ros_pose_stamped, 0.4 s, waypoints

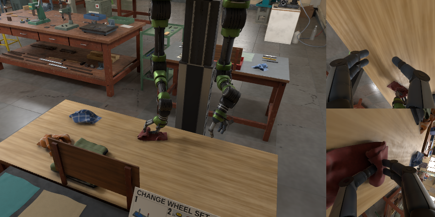R 400 -164 841, 23 -69 -69, 21 -66 72, 9, tips 0 -16 143, 12 10 146, -12 10 146. L 416 275 973, 0 0 -100, 87 -50 0, 52, tips 0 35 145, 12 -34 146, -12 -35 146. Base. Camera 1589 392 1832, -79 -30 -53, -37 93 3
right_pose: {position: {x: 0.4002, y: -0.1644, z: 0.8409}, orientation: {x: 0.908, y: 0.145, z: 0.064, w: 0.389}}
right_gripper: {position: 0.0091}
right_thumb: {thumb_x: 0.0000, thumb_y: -0.0161, thumb_z: 0.1428}
right_index: {index_x: 0.0115, index_y: 0.0097, index_z: 0.1462}
right_middle: {middle_x: -0.0115, middle_y: 0.0105, middle_z: 0.1457}
left_pose: {position: {x: 0.4162, y: 0.2747, z: 0.9729}, orientation: {x: 0.865, y: 0.502, z: -0.001, w: 0.001}}
left_gripper: {position: 0.0522}
left_thumb: {thumb_x: 0.0000, thumb_y: 0.0349, thumb_z: 0.1454}
left_index: {index_x: 0.0115, index_y: -0.0342, index_z: 0.1464}
left_middle: {middle_x: -0.0115, middle_y: -0.0346, middle_z: 0.1462}
base: {forward: 0.0000, left: 0.0000, turn_left: 0.000}

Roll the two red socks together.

right_pose: {position: {x: 0.3973, y: -0.1535, z: 0.8361}, orientation: {x: 0.951, y: 0.152, z: 0.044, w: 0.265}}
right_gripper: {position: 0.0469}
right_thumb: {thumb_x: 0.0000, thumb_y: -0.0322, thumb_z: 0.1452}
right_index: {index_x: 0.0115, index_y: 0.0312, index_z: 0.1466}
right_middle: {middle_x: -0.0115, middle_y: 0.0313, middle_z: 0.1466}
left_pose: {position: {x: 0.4160, y: 0.2751, z: 0.9730}, orientation: {x: 0.865, y: 0.502, z: -0.001, w: 0.000}}
left_gripper: {position: 0.0515}
left_thumb: {thumb_x: 0.0000, thumb_y: 0.0348, thumb_z: 0.1456}
left_index: {index_x: 0.0115, index_y: -0.0351, index_z: 0.1462}
left_middle: {middle_x: -0.0115, middle_y: -0.0351, middle_z: 0.1462}
base: {forward: -0.0002, left: 0.0008, turn_left: 0.000}
